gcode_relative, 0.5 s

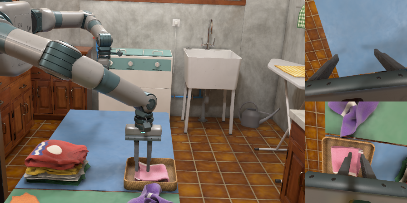R 658 -333 851, 0 0 -100, -100 -1 0, 30. L 423 333 971, 0 0 -100, -2 -100 0, 126. Base. Camera 688 -1511 1476, 0 96 -30, 100 1 3

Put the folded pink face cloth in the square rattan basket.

T1 G91 G1 X-4.5 Y-2.8 Z-20.7 A-0.1 B-5.0 C0.0 S30.0
